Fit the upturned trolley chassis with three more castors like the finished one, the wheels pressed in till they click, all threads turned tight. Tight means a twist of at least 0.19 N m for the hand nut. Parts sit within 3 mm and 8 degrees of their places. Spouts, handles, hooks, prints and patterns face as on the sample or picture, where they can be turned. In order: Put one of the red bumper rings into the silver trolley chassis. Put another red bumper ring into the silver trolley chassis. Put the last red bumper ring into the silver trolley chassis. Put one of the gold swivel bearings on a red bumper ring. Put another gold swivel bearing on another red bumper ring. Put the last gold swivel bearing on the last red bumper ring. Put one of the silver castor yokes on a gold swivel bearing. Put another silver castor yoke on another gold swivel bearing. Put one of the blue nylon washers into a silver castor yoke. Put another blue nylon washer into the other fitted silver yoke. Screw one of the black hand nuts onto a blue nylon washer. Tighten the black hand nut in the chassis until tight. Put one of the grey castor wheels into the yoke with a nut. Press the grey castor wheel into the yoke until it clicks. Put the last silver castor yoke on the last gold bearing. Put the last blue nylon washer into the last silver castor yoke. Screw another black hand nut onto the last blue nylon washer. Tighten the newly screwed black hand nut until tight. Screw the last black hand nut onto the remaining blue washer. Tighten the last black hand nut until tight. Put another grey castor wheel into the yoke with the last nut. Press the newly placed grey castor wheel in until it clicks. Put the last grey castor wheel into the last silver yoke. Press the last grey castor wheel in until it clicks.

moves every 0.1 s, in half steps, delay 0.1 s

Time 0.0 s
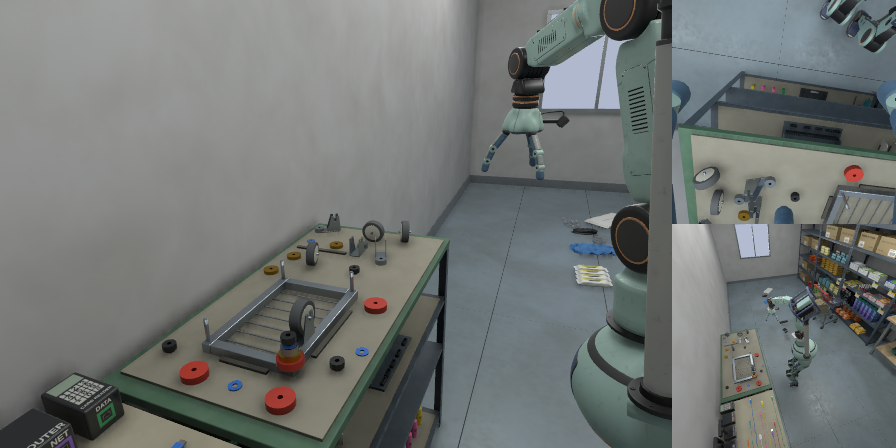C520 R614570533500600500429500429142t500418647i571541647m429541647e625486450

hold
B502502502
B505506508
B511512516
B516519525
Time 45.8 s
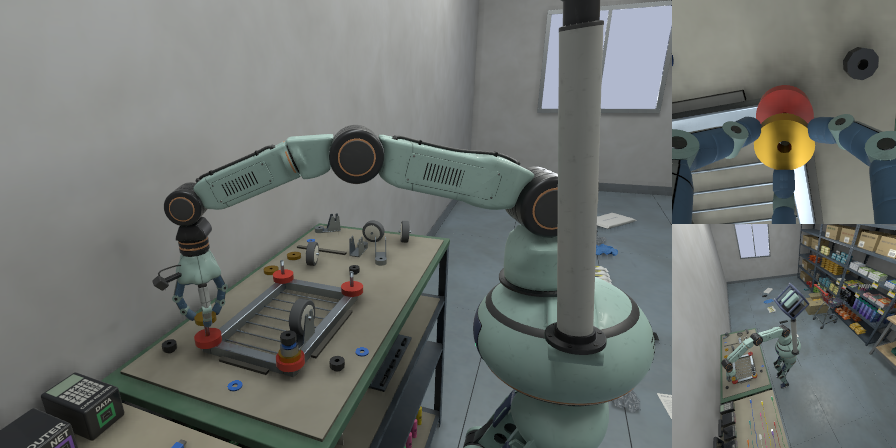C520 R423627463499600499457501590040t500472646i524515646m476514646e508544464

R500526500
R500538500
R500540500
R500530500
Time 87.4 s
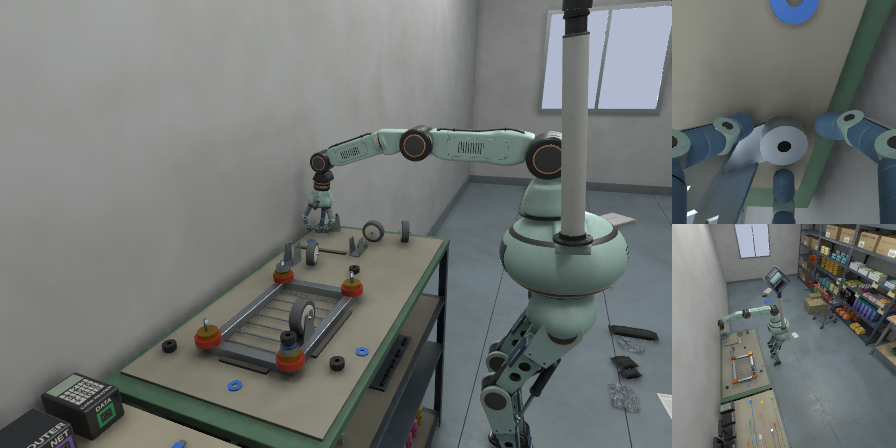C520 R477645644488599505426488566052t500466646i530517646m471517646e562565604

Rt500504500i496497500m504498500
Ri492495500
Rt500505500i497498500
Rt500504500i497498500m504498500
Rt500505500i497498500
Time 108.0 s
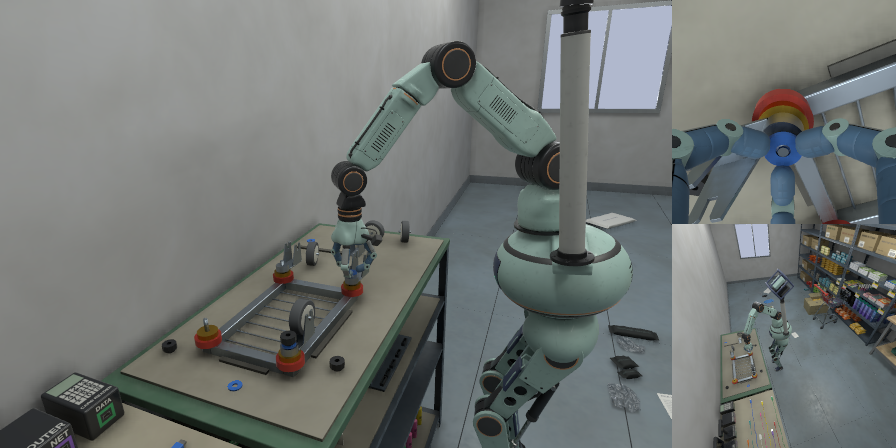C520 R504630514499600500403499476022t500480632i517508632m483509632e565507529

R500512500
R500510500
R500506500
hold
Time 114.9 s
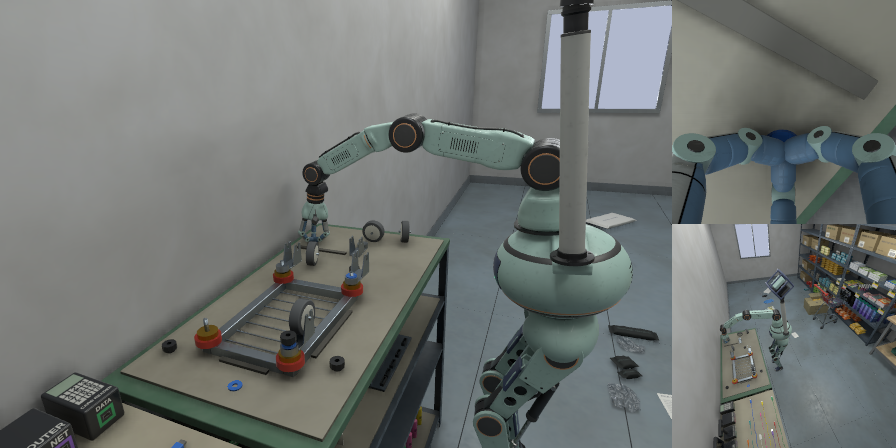C520 R473649619489599505411488544000t500493633i507504633m494503633e551553580

R501480499499502499500t500481500i516510499m483511499
R501470499497504494500t500482502i516510501m483510501
R500466500496508490500t500490500
R500472500493512487500
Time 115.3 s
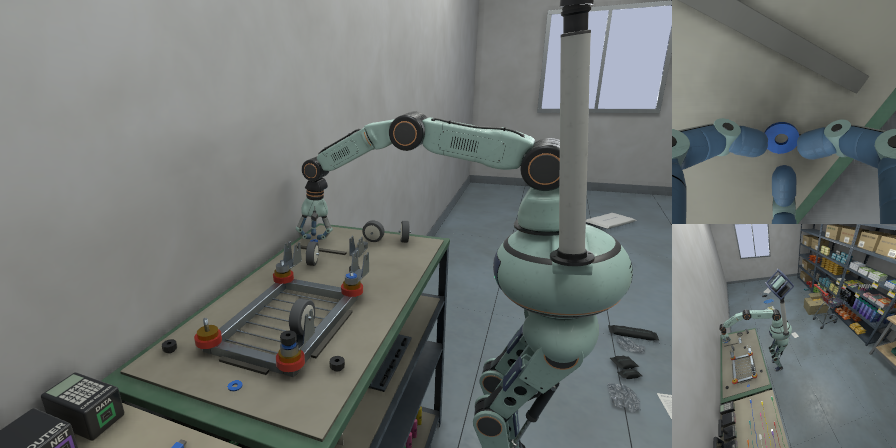C520 R473645619491599504411490545030t500476633i519511632m481511632e551552580

R500480500493512487500
R503488500495508491500
R501494499497504494500
hold
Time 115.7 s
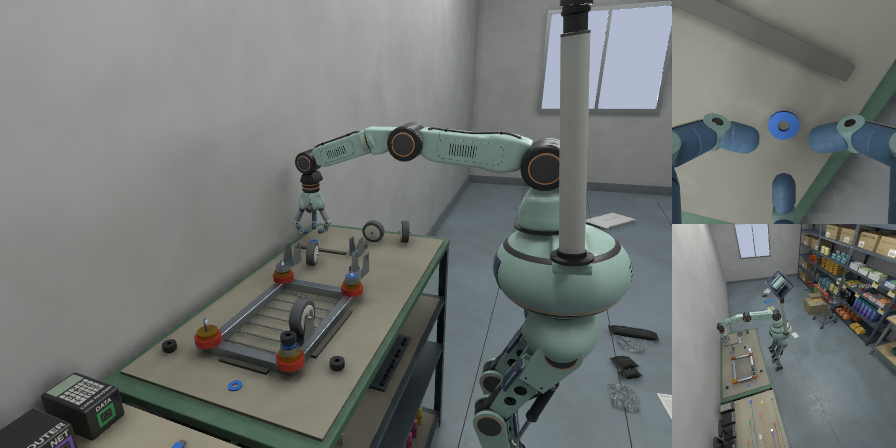C520 R474640619499600500415499552040t500472632i524514633m476514633e550560580

R500500500500500500500
hold
hold
R500512500
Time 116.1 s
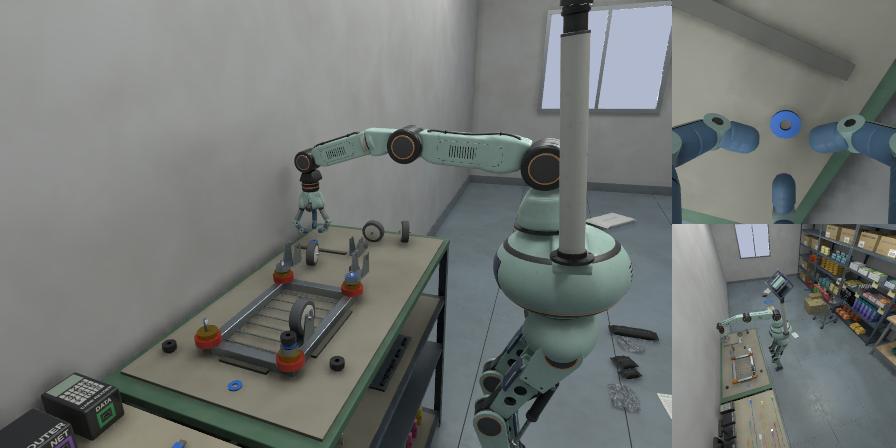C520 R474640619500600500415500553040t500472632i524514633m476514633e550562580

R500524500
R500534500
R497534500501500501500
R497530500
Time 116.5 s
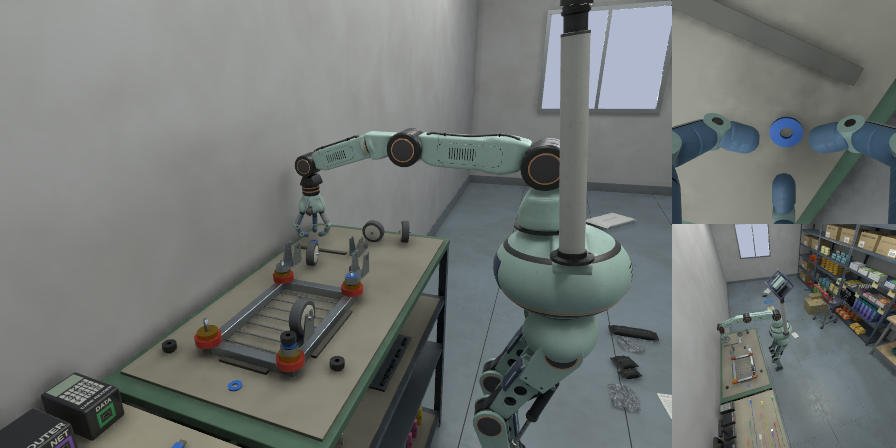C520 R474644619500600500415500553040t500472632i524514633m476514633e550565581

R500524500
R500516500
R500510500
R500506500
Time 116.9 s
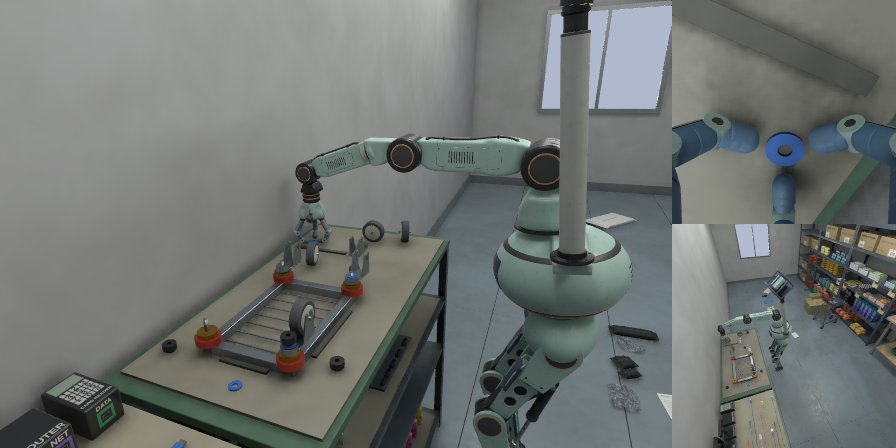C520 R474650619500600501415500553040t500472632i524514633m476514633e549568581

hold
hold
Rt500513500i490494500m510494500
hold
Rt500511500i490494500m510494500
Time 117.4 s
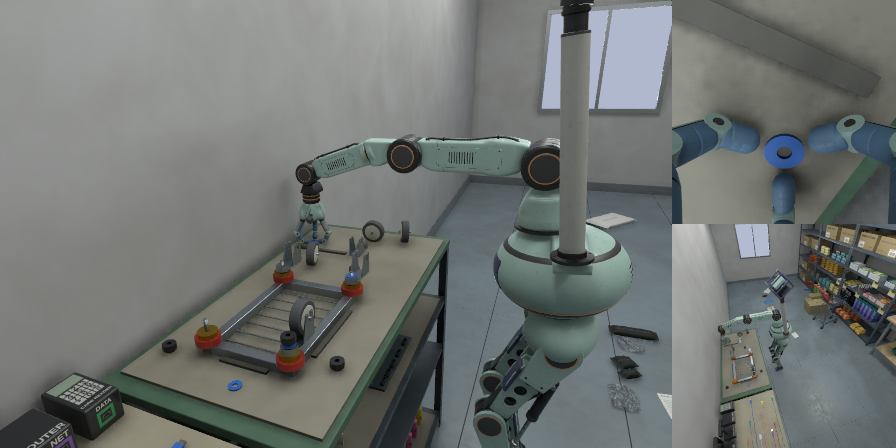C520 R473650619500600501415499553035t500475633i523513633m478513633e549568581

Rt500498499i499499498m502499498
Rt500499498i496499496m505498496
hold
R500502500m503499498
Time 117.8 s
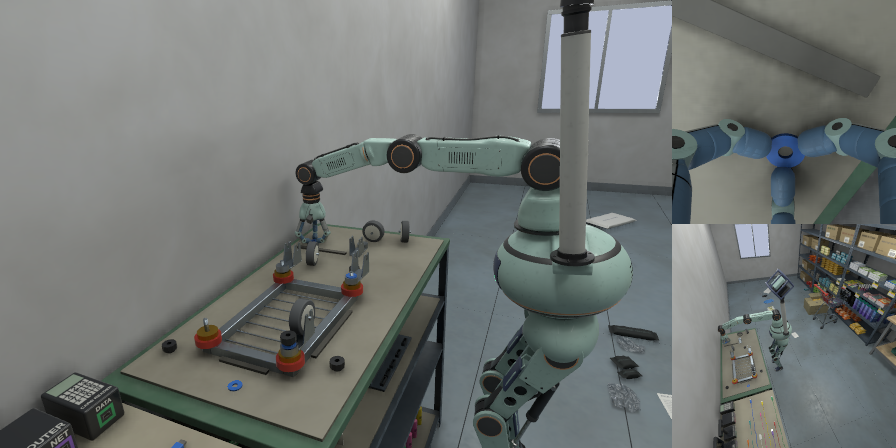C520 R473650619500600501415499553024t500481632i518510632m483509632e549568581

Rt500501499i497499499
hold
hold
R500494500
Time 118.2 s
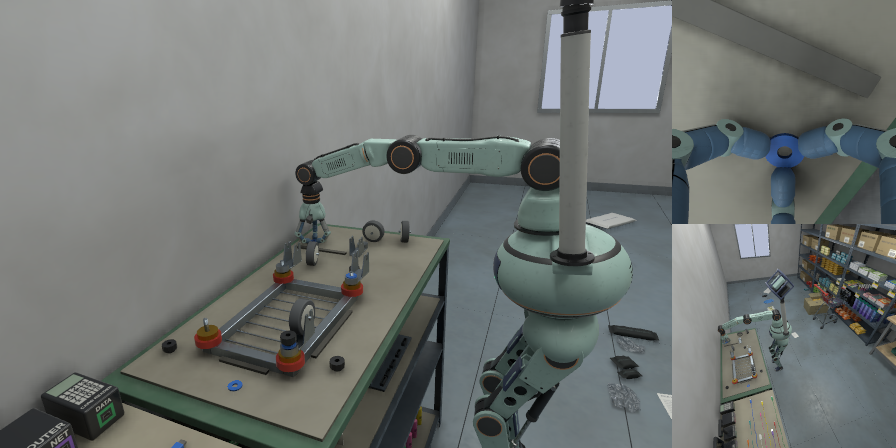C520 R473650619500600501415499553024t500481632i518510632m483509632e549569581

R501484499
R500468497
R499456490
R494444467500494500500
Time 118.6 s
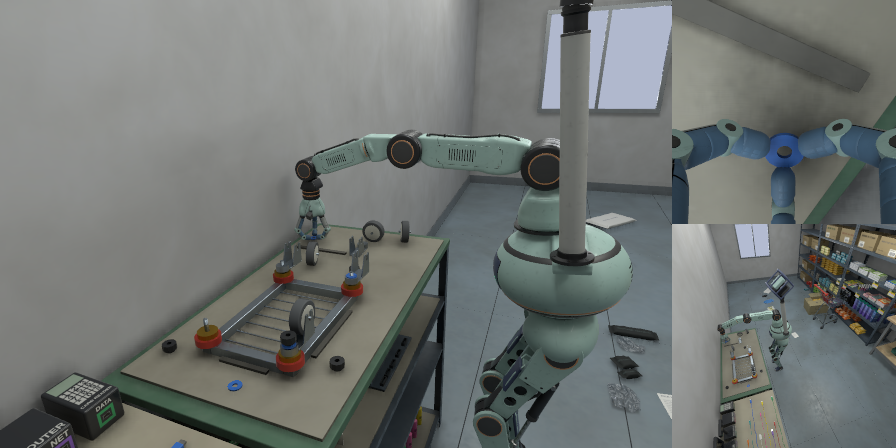C520 R473645619500600501415499553024t500480632i517510632m483509632e549565580

R488438440500488500500i497498498
R485444422499486499500
R482456413499486499500m502499499
R481460409500484500500
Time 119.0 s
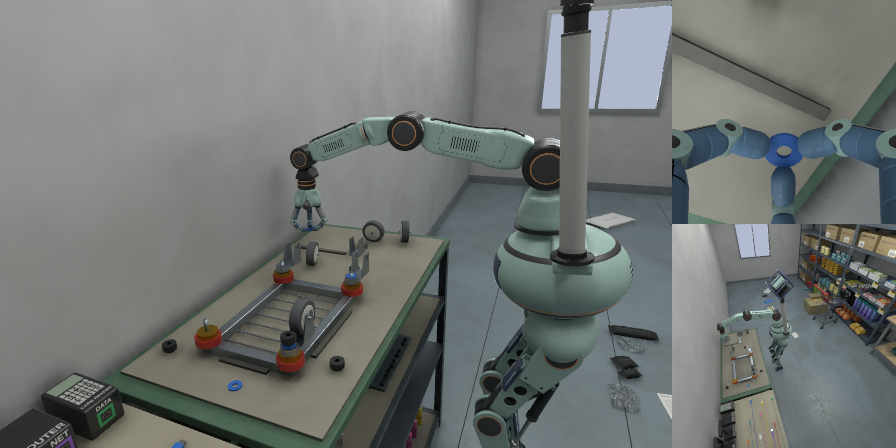C520 R471633605500600500411500545024t500480632i517510632m483509632e549551574

R484458409500484500500i498498499
R484458409499484499500
R484460412499484499500
R482460410500484500500t500503499i497497499m503498499
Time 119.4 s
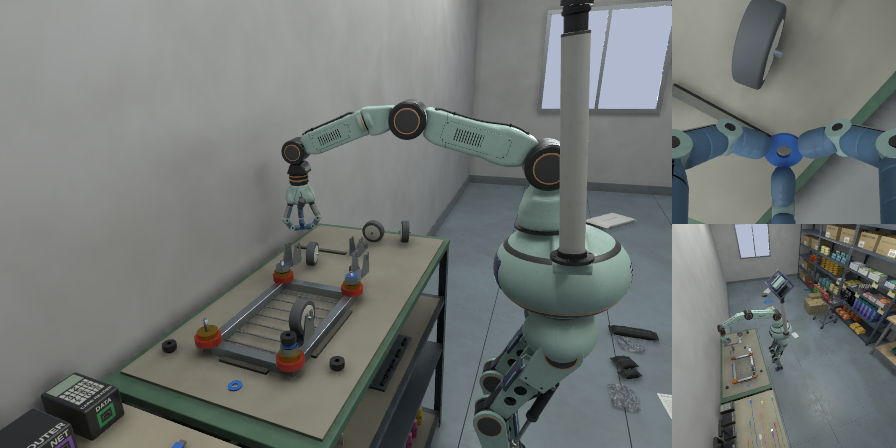C520 R467624585500600500406500534024t500480632i517510632m483509632e548541564

R482460410499486501500
R484462409497486500500
R482464407499484499500i497497498
R481474406500482500500
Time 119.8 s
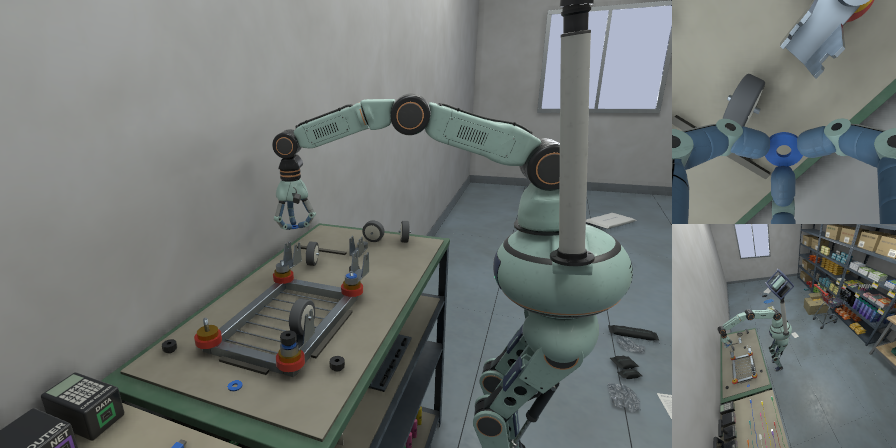C520 R463616566500600500403500523023t500480632i517509632m483509632e547537554

R480488404500484500500
R481502403499484499500
R484514409499484499500
R487526430499488501500
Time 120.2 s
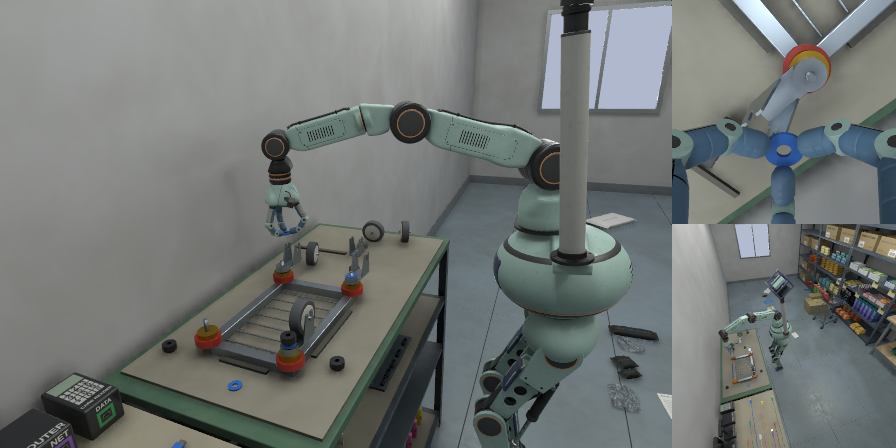C520 R458614545500600500401500511023t500480632i517509632m483509632e545541544

R490530454499492501500
R495520480
hold
R501500501500500500500
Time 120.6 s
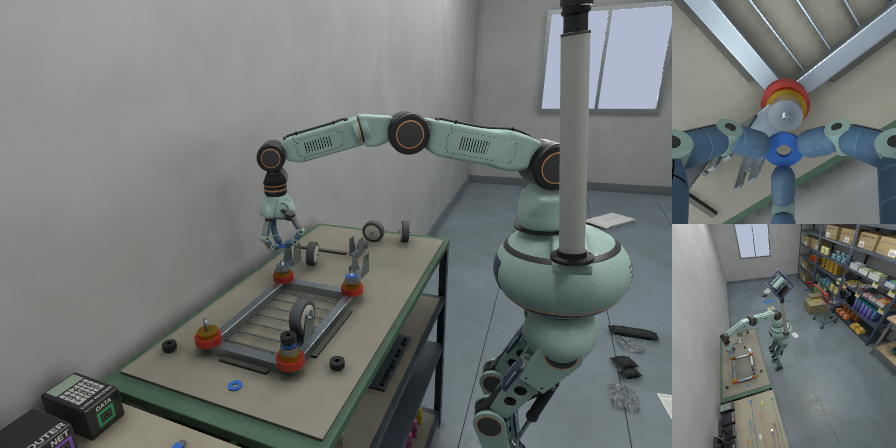C520 R457619536500600500400500506023t500480632i517509632m483509632e543546538

R501500501
R500502500m502497498
R497512500501500501500
R497520500
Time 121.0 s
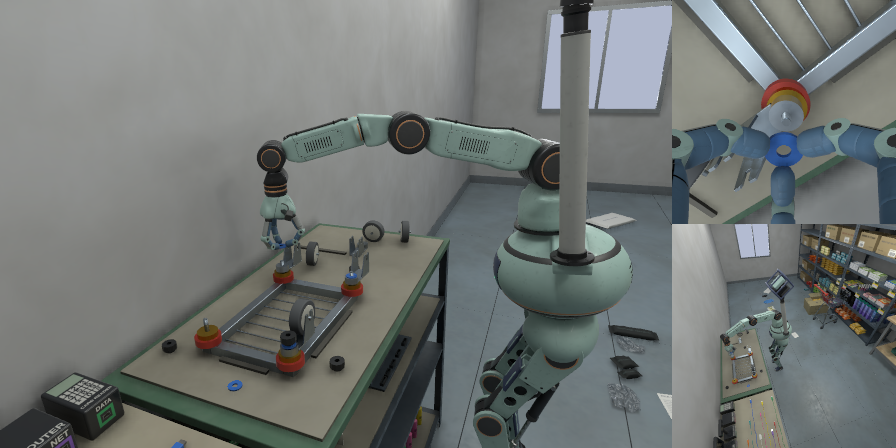C520 R457619536500600500400500506023t500480632i517509632m483509632e543546538

R500528500501500501500
R500532500500500503500t500502499i498499499m502499499
R499530499500500503500
R500526500
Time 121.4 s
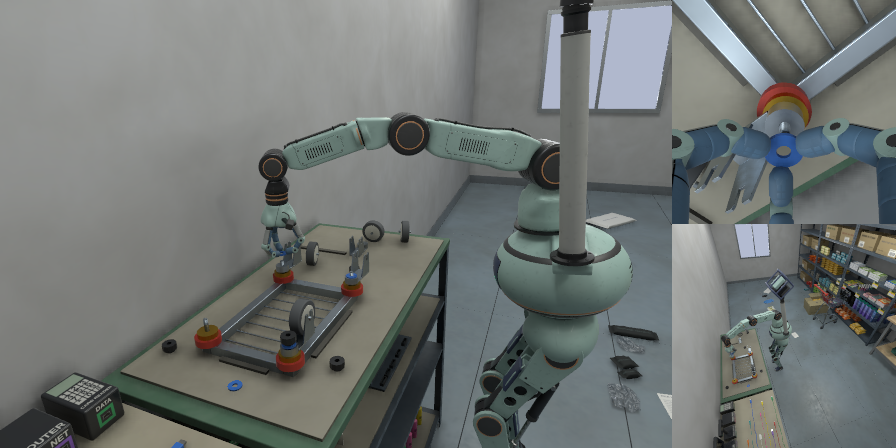C520 R456625536498600500400498506023t500481632i517508632m482508632e543547538

R500522500
R499516501
R500510500t500502499m503499499
R500508500i498499498
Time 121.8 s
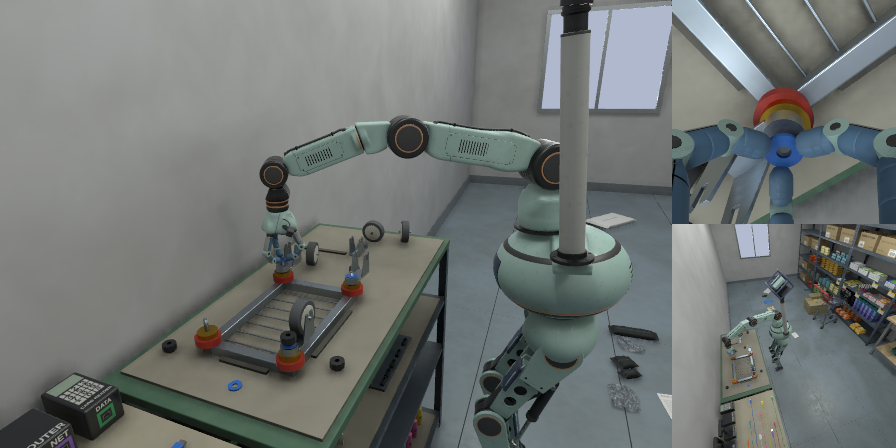C520 R456629536498600500400498506023t500481632i517508632m482508632e542549538

Ri497498498
hold
hold
R500506500
R500510500
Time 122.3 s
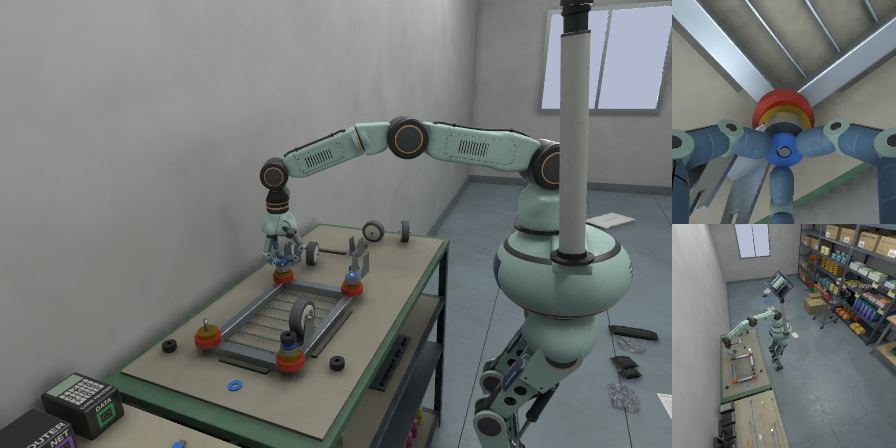C520 R456630536498600500400498506023t500481632i517508632m483508632e542549538

R501512501i497499499
R501510501
R500506500i498499499m502499499
hold
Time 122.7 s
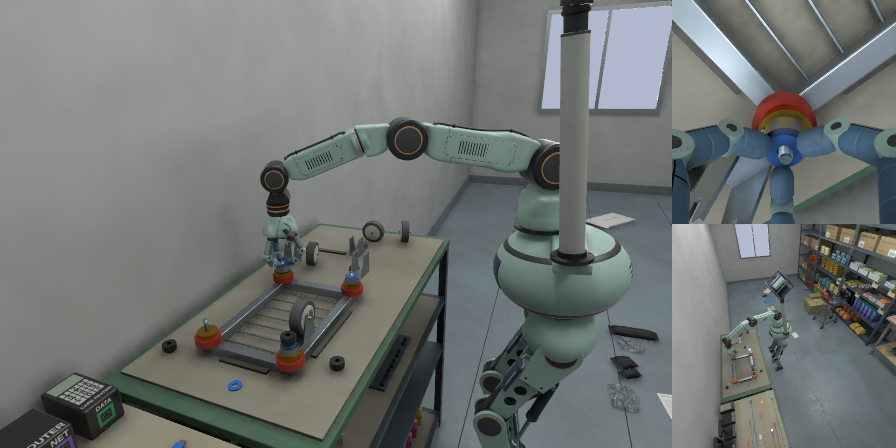C520 R456632536498600500400498506023t500481632i517509632m483508632e542550538

hold
Rt500501500m501500500
Ri499500500
Rt500499500i501501500m499500500
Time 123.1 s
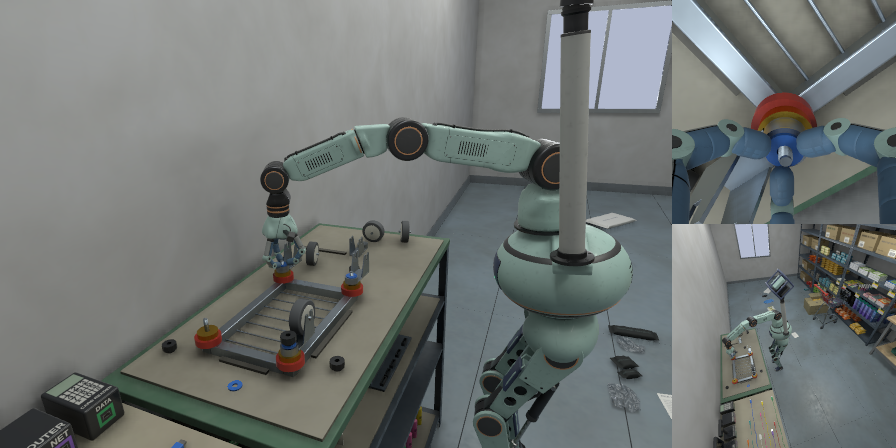C520 R456633536498600500400498506023t500481632i517509632m483508632e542550538

Rt500496500i503502500m497501500
Rt500494500i505503500m495503500
Rt500493500i507505500m494505500
Rt500495500
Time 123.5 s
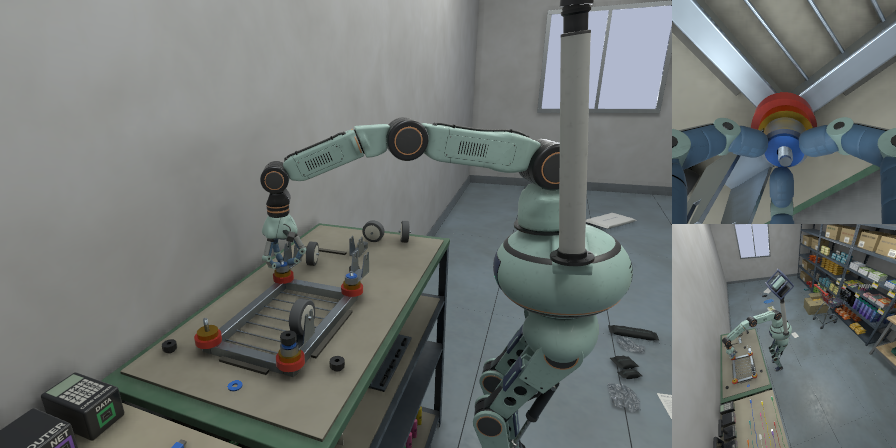C520 R456633536498600500400498506028t500477632i520510632m480509633e542550538

hold
Ri501501500
Rm499501500
hold
R500498500
R500496500
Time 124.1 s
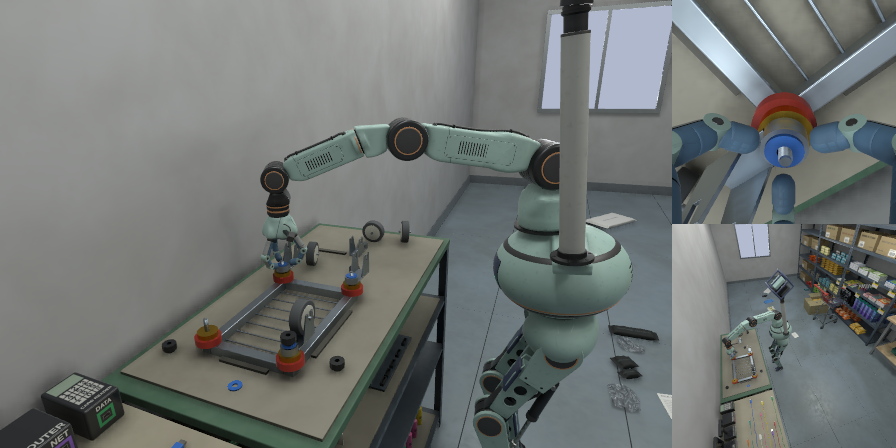C520 R456633536498600500400498506040t500472632i525514632m476514633e542550538

R500484500
R500470500
R500452500
R500442500
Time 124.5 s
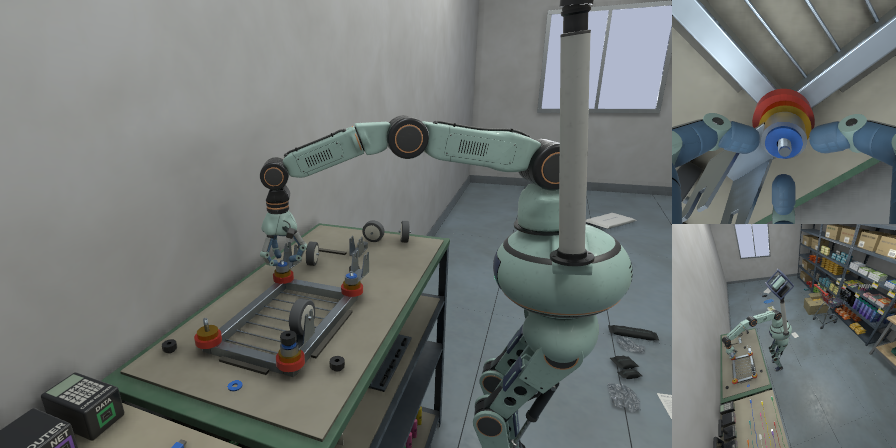C520 R456629536498600500400498506040t500472632i525514632m476514633e542548538

R500446500500500497500
R500462500499500496500
R499482501
hold
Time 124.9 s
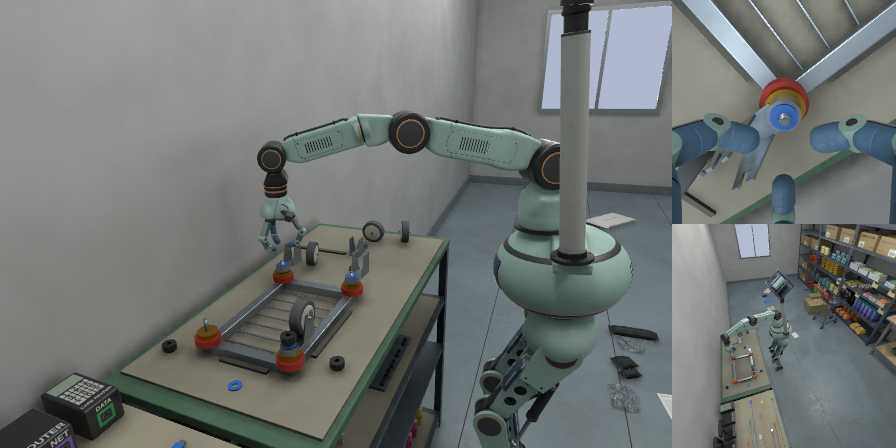C520 R456618536499600500400499506040t500472632i525514632m476514633e543546538

hold
R501500499
hold
hold
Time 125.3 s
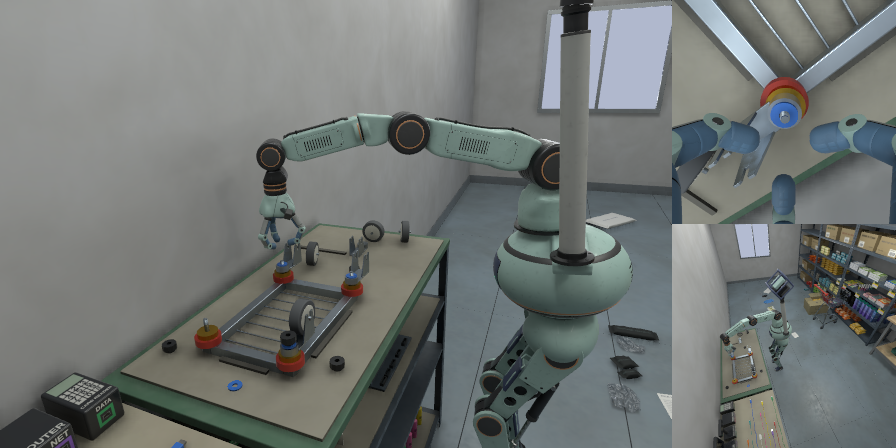C520 R456618536500600500400500506040t500472632i525514632m475514633e543546538

Rt500499501i500500501
Rt500493506i505503506m495503506
Rt500478514i519511514m480512514
Rt500463514i531518514m469518514
Rt500460508i536521508m464521508
Rt500469501i529517501m472517501
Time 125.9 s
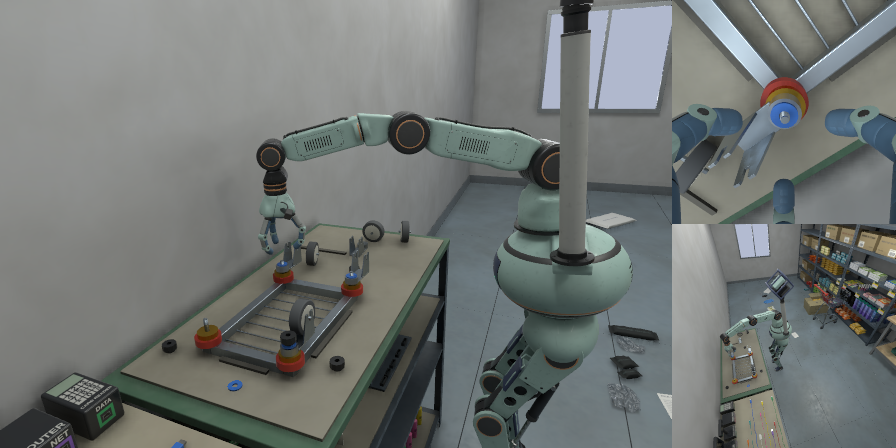C520 R456618536500600500400500506083t500450646i542524646m457524646e543546538

Rt500482498
hold
hold
R508496479500490500500t500505500i495497500m505497500
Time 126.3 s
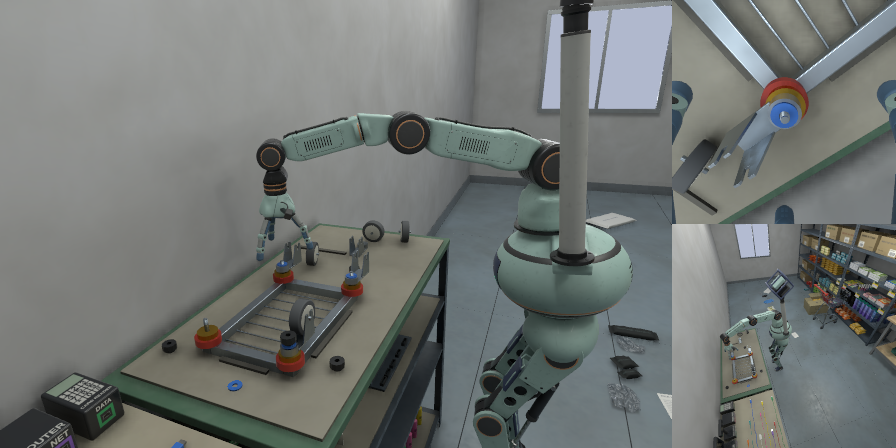C520 R456618536500600500400500506142t500419647i571541647m430541647e543546538

R519492455500476500500t500515500i489494500m510494500
R530486429500462500500t500512500
R537486411500454500500t500509499i491495499m508495499
R540484402500448500500t500505499i491495499m508495499
